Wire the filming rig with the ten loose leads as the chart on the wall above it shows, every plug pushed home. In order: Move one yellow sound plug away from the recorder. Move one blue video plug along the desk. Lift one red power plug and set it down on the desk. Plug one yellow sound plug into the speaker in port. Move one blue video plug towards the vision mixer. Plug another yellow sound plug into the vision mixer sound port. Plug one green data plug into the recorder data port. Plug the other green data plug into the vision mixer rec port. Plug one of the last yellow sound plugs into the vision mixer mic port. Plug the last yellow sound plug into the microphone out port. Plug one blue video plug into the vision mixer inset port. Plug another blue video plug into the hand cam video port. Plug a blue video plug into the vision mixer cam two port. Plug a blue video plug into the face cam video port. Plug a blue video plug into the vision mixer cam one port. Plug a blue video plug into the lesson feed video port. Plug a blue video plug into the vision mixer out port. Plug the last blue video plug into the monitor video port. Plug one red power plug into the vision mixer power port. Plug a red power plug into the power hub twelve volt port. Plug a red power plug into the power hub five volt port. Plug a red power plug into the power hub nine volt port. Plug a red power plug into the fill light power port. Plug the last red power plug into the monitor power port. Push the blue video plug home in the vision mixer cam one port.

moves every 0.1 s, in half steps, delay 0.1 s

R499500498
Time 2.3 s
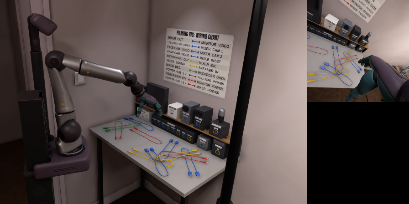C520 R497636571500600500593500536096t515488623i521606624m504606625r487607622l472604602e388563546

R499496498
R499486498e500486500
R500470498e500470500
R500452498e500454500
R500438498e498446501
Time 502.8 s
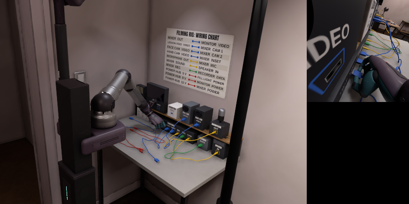C520 R524710684530591529569500428006t521532607i518562608m506545563r490542556l479539554e456602634

R503496503505506497500
R505494505508512494500
R510494511510516492500
R513492513508518492500
R515492516508516494500
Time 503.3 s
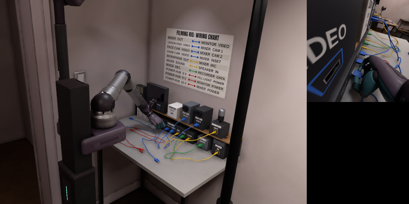C520 R524710684533590529566500425006t520532607i518562608m506545563r490542556l479539554e455603634

R515492514
R516490512502506499500
hold
R512492509
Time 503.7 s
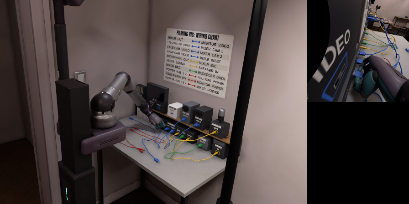C520 R525710685538588529560500420006t517533607i518563609m506545563r490542556l479539554e456606634

hold
hold
hold
R506492508
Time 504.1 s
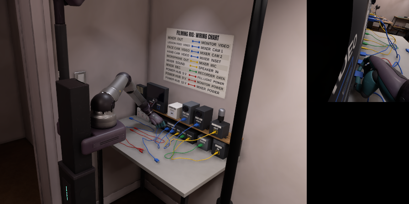C520 R526710686538588528560500420006t515533606i518563609m506545563r490542556l479539554e457607634

R508492508
hold
R506494508
R503496503
R499498496
R497500493500500500500
R496500493
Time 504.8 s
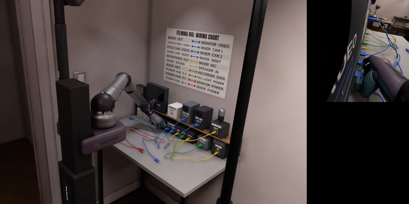C520 R526710686538588529560500420006t515533606i518563609m506545563r490542556l479539554e457607634

hold
R497500493
hold
hold
Rt503514492i503483491l500500501
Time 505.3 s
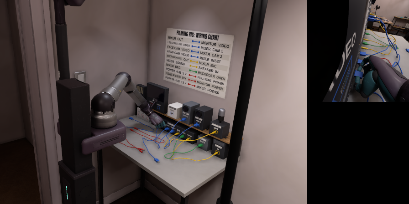C520 R526710686538588528560500420006t516533606i518563609m506545563r490542556l479539554e456606634

Rt499500500i500499500l500500501
Rt499498500i498503500l501500500
R500498498t498496501i495505500l501500500
hold
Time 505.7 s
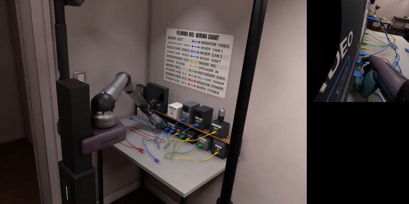C520 R526710685538588528560500420008t516532607i520563609m506545563r490542556l479538554e456606634

Rt500498500i499503500
Rt500499499
Ri500503500
hold
Ri500504501
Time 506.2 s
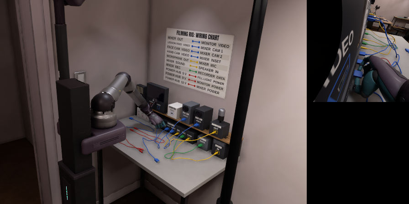C520 R525710685538588528560500420012t516528606i518566609m506545563r490542556l479538554e456606634

hold
Ri499504501
hold
hold
R499494494
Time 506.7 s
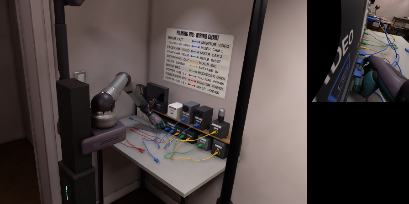C520 R525710685538588528560500420013t516528606i518567609m506545563r490542556l479538554e456606634

R496490491
R486478480
R472468469
R451460447500504500500i500502501
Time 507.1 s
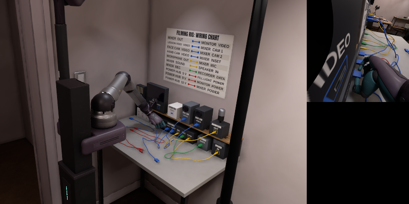C520 R525709685538588528560500420013t516528606i518568609m506545563r490542556l479538554e455605634

R430458424500508500500i500499500m500499504r500498502l500500502e430422492
R412466395500516500500t501500500i500497499m500498507r500498506l500500503e394428489
R400476374500522502500i500496498m500498508e363444486
R398486359500530502500m500500506e350468483
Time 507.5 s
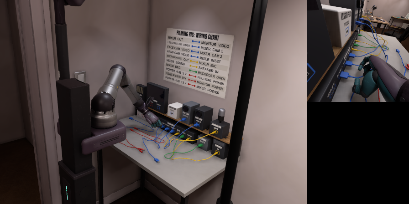C520 R516703675539588527557500418013t516528606i518569609m506544566r490540558l478538555e446593633

R404490350500536502500t501500500m500501505r500500502l501500502e353486480
R426494349498550501500r500500502e381500480
R453496349498564501500e418518489
R490498352499582504500r500500502l500501501e467534502
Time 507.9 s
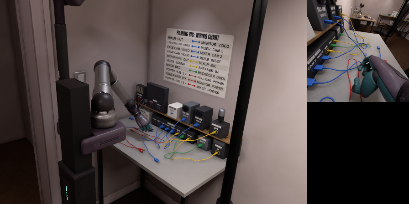C520 R501702652542589520542500409012t517528606i518566608m506544573r490540563l479538558e423589630

R520500355499598504500r500500502e505552515
R542500356501608506500r500500502l500501501e539566526
R552500358501614506500e577562530
R554502357503616507500e606558529
